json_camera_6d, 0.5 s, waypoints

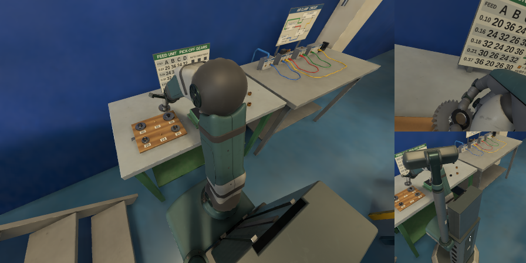R -193 -142 768, -38 58 72, -1 -78 62, 12, tips 17 28 107, 20 65 108, 6 45 63. Base. Camera 1462, 0 -62 -78
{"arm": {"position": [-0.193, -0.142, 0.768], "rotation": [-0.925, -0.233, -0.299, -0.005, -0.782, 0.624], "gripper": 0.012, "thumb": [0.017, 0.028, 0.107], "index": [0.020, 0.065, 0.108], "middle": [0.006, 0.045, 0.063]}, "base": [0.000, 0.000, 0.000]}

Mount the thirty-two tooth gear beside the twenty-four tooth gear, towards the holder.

{"arm": {"position": [-0.073, -0.177, 0.757], "rotation": [-0.907, -0.386, -0.169, 0.211, -0.764, 0.609], "gripper": 0.000, "thumb": [0.019, 0.045, 0.099], "index": [0.020, 0.049, 0.099], "middle": [0.006, 0.044, 0.064]}, "base": [0.000, 0.000, 0.000]}
